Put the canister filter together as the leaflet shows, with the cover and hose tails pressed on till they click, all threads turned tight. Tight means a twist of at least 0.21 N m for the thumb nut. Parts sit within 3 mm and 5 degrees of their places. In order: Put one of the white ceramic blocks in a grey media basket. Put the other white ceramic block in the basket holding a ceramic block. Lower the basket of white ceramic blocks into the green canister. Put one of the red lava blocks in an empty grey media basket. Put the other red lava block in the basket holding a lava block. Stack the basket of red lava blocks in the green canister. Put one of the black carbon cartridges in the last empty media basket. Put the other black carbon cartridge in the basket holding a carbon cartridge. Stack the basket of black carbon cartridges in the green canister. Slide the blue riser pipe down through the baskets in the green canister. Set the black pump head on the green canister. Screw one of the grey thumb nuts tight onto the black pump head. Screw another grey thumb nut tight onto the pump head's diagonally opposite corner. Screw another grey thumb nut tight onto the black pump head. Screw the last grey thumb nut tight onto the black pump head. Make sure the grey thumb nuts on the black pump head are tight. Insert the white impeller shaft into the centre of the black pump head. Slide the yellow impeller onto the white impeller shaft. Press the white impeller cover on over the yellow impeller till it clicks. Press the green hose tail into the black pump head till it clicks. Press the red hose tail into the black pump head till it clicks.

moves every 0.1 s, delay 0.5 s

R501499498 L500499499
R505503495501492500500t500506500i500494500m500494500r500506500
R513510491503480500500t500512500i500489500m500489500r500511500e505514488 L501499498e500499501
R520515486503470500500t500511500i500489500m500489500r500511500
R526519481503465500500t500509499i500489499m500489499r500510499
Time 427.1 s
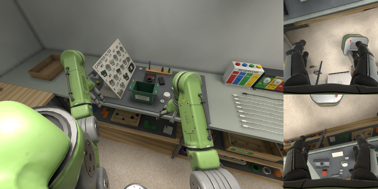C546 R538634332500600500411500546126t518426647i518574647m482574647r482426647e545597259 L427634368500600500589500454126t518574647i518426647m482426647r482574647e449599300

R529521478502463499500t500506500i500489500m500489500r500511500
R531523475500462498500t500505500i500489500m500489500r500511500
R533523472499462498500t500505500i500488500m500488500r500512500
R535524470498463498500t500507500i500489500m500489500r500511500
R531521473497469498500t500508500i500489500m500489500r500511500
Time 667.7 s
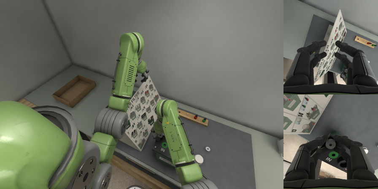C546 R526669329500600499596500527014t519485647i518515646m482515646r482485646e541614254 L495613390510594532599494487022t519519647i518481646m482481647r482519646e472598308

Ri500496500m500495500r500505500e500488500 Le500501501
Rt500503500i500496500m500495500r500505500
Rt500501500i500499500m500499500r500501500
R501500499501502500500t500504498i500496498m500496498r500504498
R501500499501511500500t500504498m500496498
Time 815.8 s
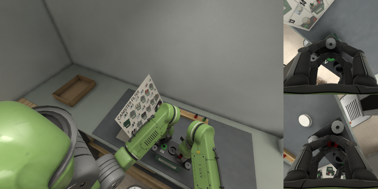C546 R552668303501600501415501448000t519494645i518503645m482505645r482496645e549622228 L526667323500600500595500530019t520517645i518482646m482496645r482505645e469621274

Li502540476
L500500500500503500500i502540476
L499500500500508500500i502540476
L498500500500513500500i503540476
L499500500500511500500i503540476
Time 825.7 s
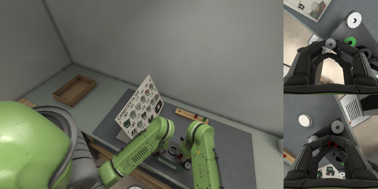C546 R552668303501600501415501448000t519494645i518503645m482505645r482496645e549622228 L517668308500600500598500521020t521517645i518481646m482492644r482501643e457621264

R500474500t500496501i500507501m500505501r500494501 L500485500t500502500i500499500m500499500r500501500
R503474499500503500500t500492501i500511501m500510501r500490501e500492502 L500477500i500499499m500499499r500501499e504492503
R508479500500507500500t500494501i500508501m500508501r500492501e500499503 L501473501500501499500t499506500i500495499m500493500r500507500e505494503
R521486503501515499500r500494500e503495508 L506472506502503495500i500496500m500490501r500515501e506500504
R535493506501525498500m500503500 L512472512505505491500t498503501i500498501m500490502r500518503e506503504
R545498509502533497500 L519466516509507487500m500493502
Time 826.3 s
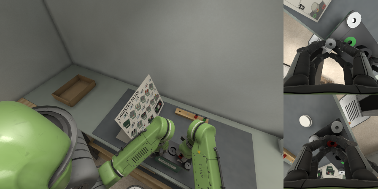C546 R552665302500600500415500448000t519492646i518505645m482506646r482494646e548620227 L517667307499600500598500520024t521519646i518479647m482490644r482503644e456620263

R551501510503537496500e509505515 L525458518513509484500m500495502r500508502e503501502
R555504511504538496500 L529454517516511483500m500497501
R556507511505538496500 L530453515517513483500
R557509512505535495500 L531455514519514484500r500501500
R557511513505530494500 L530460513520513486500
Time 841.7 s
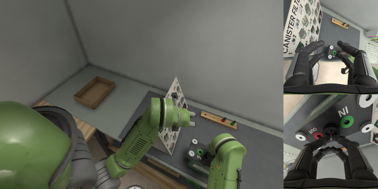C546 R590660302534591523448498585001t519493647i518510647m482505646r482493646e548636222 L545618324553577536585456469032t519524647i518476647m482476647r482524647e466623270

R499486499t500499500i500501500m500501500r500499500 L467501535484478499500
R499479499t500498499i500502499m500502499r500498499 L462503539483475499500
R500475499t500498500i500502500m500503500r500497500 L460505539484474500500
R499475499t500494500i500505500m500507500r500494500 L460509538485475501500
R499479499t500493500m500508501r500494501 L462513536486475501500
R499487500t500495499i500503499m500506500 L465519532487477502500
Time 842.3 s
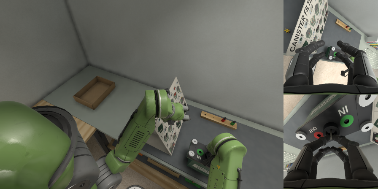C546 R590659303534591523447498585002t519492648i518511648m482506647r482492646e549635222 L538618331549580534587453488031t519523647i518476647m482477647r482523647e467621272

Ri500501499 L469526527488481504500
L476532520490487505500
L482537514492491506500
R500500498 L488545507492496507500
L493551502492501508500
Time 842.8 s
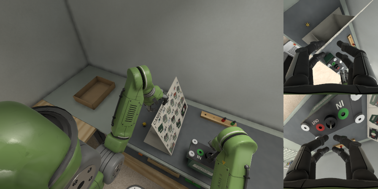C546 R590647302534591523447498585013t519486647i518515647m482512646r482487646e550631226 L517623352535590527580456542030t519523647i518477647m482477647r482523647e469615282

L499554498494505509500
L503555495495507509500
L504553494495509509500
L505549494495509508500
L504538496497507507500
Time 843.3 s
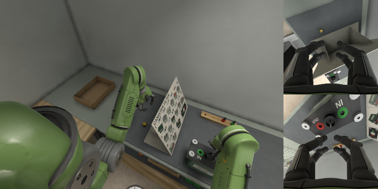C546 R590646302534591523448498585016t519484646i518516646m482515646r482485647e550630226 L505642362521597515570475566030t519523647i518477647m482477647r482523647e469617288

L502526498499505505500
L500513499500503503500
hold
hold
hold
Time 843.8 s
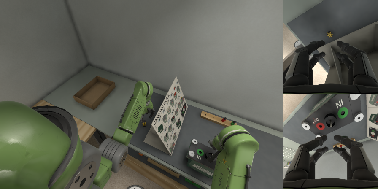C546 R590646302534591523448498585016t519484646i518516646m482515646r482485647e550630226 L505671360505600502581495558030t519523647i518477647m482477647r482523647e471624290

hold
L500499499
hold
hold
L498511503
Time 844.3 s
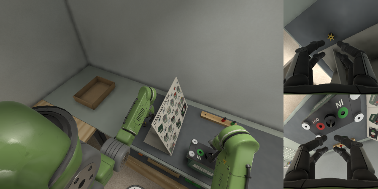C546 R590646302534591523448498585016t519484646i518516646m482515646r482485647e550630226 L506679360500600500584500554030t519523647i518477647m482477647r482523647e472626291

L496522506
L495525507
L496522506500500499500
L497518503
L498516500
L500514499
L500513499
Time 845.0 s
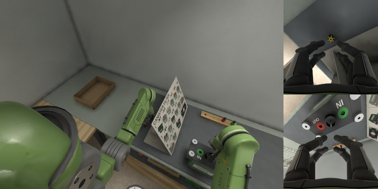C546 R590646302534591523448498585016t519484646i518516646m482515646r482485647e550630226 L505683361500600500584500554030t519523647i518477647m482477647r482523647e472627292

L500508499
hold
hold
Lt500497500i500503500m500503500r500497500
Lt500495500i500505500m500505500r500495500
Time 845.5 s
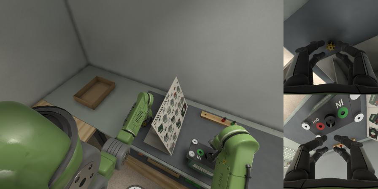C546 R590646302534591523448498585016t519484646i518516646m482515646r482485647e550630226 L504694363501600500584500554030t519523647i518477647m482477647r482523647e472630292

Lt500495500i500505500m500505500r500495500
Lt500495500i500505500m500505500r500495500
Lt500495500i500505500m500505500r500495500
Lt500495500i500505500m500505500r500495500
Lt500495500i500505500m500505500r500495500
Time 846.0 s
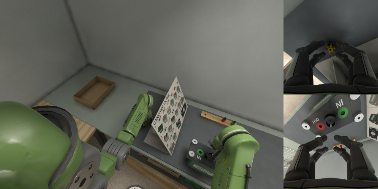C546 R590646302534591523448498585016t519484646i518516646m482515646r482485647e550630226 L504696363501600500584500554028t519521647i518478647m482478647r482522647e472631292

Lt500495500i500505500m500505500r500495500
Lt500495500i500505500m500505500r500495500
Lt500495500i500505500m500505500r500495500
Lt500495500i500505500m500505500r500495500
Lt500496500i500505500m500505500r500495500
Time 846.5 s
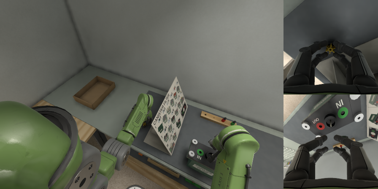C546 R590646302534591523448498585016t519484646i518516646m482515646r482485647e550630226 L504696363501600500584500554012t519513647i518485647m482486647r482514647e472631292

Lt500498499i500504498m500504498r500496498
Lt500497498i500506497m500506497r500495497
Li500504497m500503498r500497498
Li500504498
hold
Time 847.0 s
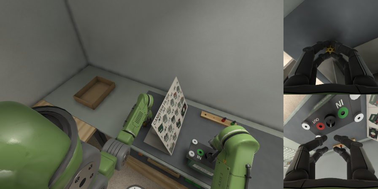C546 R590646302534591523448498585016t519484646i518516646m482515646r482485647e550630226 L504696363501600500584500554000t519506647i518492647m482492647r482507647e472631292

R501498500500501501500 L499498499m500503499
R509493504502509504500 L498492499
R520489508503518507500 L498484500
R534489508503526510500 L499474500
R546491504503531511500e523481530 L499467500e500496501
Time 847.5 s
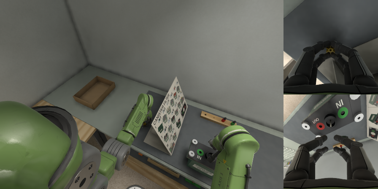C546 R590646302534591523448498585016t519484646i518516646m482515646r482485647e550630226 L504696363501600500584500554000t519505646i518493646m482494646r482505646e472631292

R549496493501531512500 L500460502500498500500
R548502481499528513500 L501456504500495499500t500496498i500506497m500504498r500496498
R546505471496522513500 L502449508501491498500i500507497
R544506465495517513500 L503444513501489498500m500505498r500495498
R541507463496515512500 L506441515501492497500
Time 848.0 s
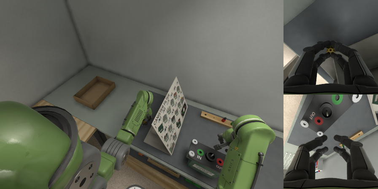C546 R601642305529594516476490597016t519484646i518516646m482515646r482485647e555627235 L503688363501600500584499554000t519505646i518493646m482495646r482505646e472629292

R536508464497514509500 L509441514502496497500t499496498m500504498
R527507471498511506500 L514441512502501497500r500496498
R518505479500508503500 L518443508502506496500
R508503489 L524447501503509496500
L529453495503511497500
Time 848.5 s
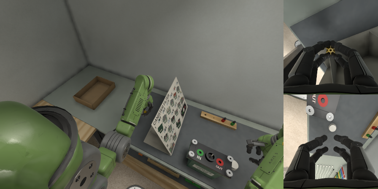C546 R626645292508600502522496598016t519484646i518516646m482515646r482485647e569616242 L504661368504600502576496565000t519505646i518494646m482495646r482505645e473622297

L533461488503512497500
R499499499 L538470480503513497500
R499499499 L542480471503514498500
L544488465503514499500
L543496460504516499500
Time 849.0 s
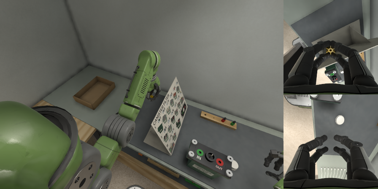C546 R636648281500600500537500593016t519484646i518516646m482515646r482485647e577613240 L515631372511599506581488558000t518505646i518494646m482495645r482505645e478604305

L541502456504518500500
L539508453503520501500
L537511453503521502500
L535514452502521503500
L533517452501520503500
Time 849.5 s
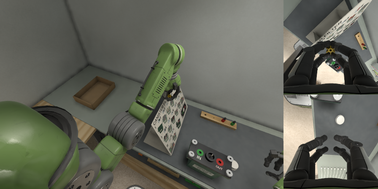C546 R636648281500600500536500593016t519484646i518516646m482515646r482485647e577613240 L537619358516598509592482535000t518505646i518494646m482495645r482505645e486596301

L531519452501518504500
L530521452500517504500
L528522452499517504500
L527524452498516505500
L526526454497515506500
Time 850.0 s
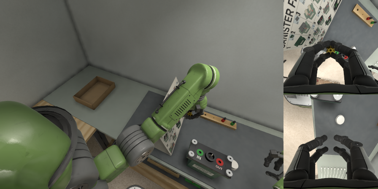C546 R636648281500600500536500593016t519484646i518516646m482515646r482485647e577613240 L559625333515599509599486497000t518505646i518494646m482495645r482505645e493600290

L524526458496514506500
L518521467497511504500t500495498i500507497m500503499r500497499
L511515477497508503500
L504508488
hold
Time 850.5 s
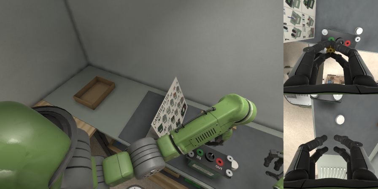C546 R636648281500600500536500593016t519484646i518516646m482515646r482485647e577613240 L575638307507600505594495466000t518505646i518494646m482495645r482505645e501603281

Re496483497 Le499488500
Le499488501
Le500489500
hold
Le500490501
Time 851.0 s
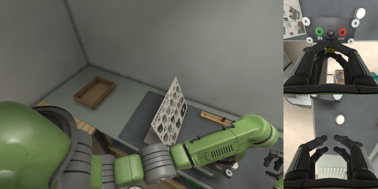C546 R636648281500600500536500593016t519484646i518516646m482515646r482485647e576613240 L582647294500600500588500452000t519504646i518494646m482495646r482505646e509604277

Le500490501
Le500491501
R498498501 L498499500
hold
R498499500
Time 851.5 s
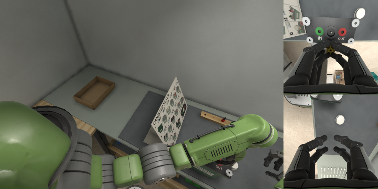C546 R636648281500600500536500593016t519484646i518516646m482515646r482485647e575609240 L582647294500600499588500452000t519504646i518494646m482495646r482505646e509604277

hold
hold
L502502506
L505506512
L507508514
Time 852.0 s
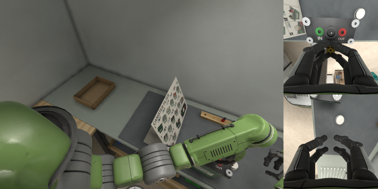C546 R636648281500600500536500593016t519484646i518516646m482515646r482485647e575609240 L582647294500600499588499452000t519504646i518494646m482495646r482505646e509604277

L506509513
L504509508
L501509504
hold
L498501499
hold
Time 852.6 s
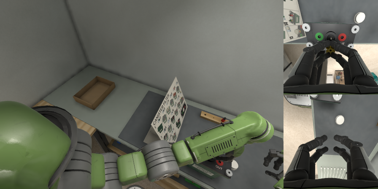C546 R636648282500600500536500593016t519484646i518516646m482515646r482485647e575609240 L585650299500600499588500452000t519504646i518494646m482495646r482505646e511604280

hold
L498502500
L498504500
L498506500
L499505499
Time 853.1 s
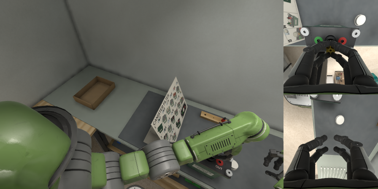C546 R636648281500600500536500593016t519484646i518516646m482515646r482485647e575609240 L586653301500600499588499452000t519504646i518494646m482495646r482505646e512605281

L499503499
hold
L498502500
hold
Lt500498499m500506497r500494497e501490499
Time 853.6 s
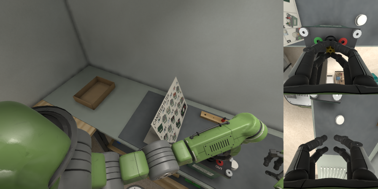C546 R636648281500600500536500593016t519484646i518516646m482515646r482485647e575609240 L586655301500600499588499452000t519503645i518494645m482495646r482505646e512607281

Re501501501 L498501499e500491500
L498505499e501497500
L498508499
L499509500
L500508500t499499500i500503499m500503499r500497499
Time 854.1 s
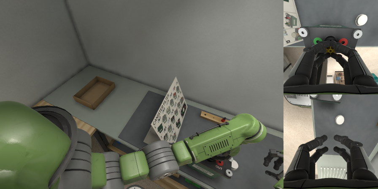C546 R636648281500600500536500593016t519484646i518516646m482515646r482485647e575609240 L586656301500600499588500452000t519503645i518495645m482495646r482506646e512607280

L499509500
L498507499t499499499
hold
L498500499
hold
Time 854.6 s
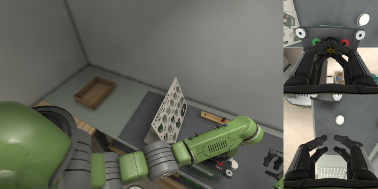C546 R636648281500600500536500593016t519484646i518516646m482515646r482485647e575610240 L586660301500600499588500452000t519504645i518495645m482495645r482505645e512607280

hold
R499506504500489500500t500495500i500505500m500506500r500494500 Li500502499m500502499r500498499
R499513509500477500500t500489500i500511500m500512500r500489500 L499498500t500499500i500501500m500501500r500499500
R499518513501470500500t500485500i500515500m500516500r500484500 L499491500t500501500i500499500m500499500r500501500
R499520515501466500500i500512500 L498482500t500502500i500498500m500498500r500502500
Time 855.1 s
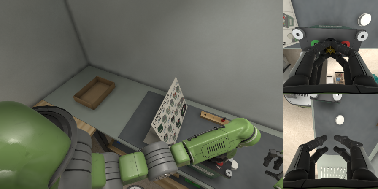C546 R636648281500600500536500593016t519484646i518516646m482515646r482485647e575610240 L586663301500600499588499452000t519505646i518494646m482495646r482506646e511608280

R499521515501465500500 L498473500t500503500i500497500m500497500r500503500
R499521514501465500500e502502506 L498468501t500503500i500497500m500497500r500503500e503492501
R499520513501464499500 L498468505501499500500t500508500i500492500m500492500r500508500
R499518512500464499500 L497472512502497498500t500508500i500492500m500492500r500508500
R498517512500465500500 L496472525503495496500t500507501i500493501
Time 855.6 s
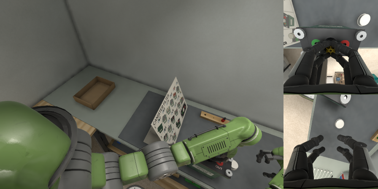C546 R636655286500600500502500600040t519471647i518527647m482528646r482473647e576611241 L586660301500600499588499452000t519506646i518493646m482494646r482507646e511608280

R498517512501465500500 L494471536504492494500m500496501
R498516512501465499500 L493468544505491492500
R496517512501465499500 L492467546505490491500
R495517512500464499500 L492465547505490491500
R494517511500465499500 L493466546505491491500
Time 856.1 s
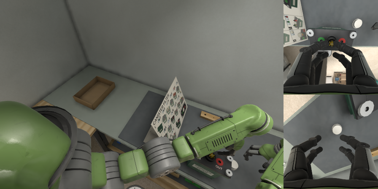C546 R636666294499600500439500579048t519468646i518532647m482532646r482468647e577613245 L585645305503600502589498455013t519515646i518485646m482486646r482515646e512602282

R494515510501470499500 L493466545504491491500
R494512509501476499500 L493468543504492491500
R496507504500487499500 L494475534503494493500
R498501501500496500500 L495483523503496495500
L497490511502498497500
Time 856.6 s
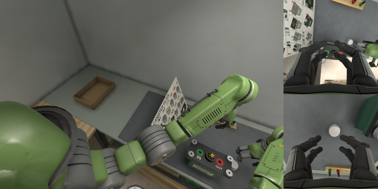C546 R635676300499600499403499524048t519468646i518532647m482532646r482468647e578614248 L583627329517598511595487471018t519517647i518483647m482483647r482517646e509598289

hold
hold
hold
hold
hold
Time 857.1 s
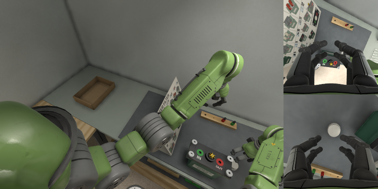C546 R634680303500600500400500495048t519468646i518532647m482532646r482468647e578615249 L581614348528594519595476481018t519517647i518483647m482483647r482517646e508594298

hold
L498500499
hold
L498499499
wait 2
R495508496
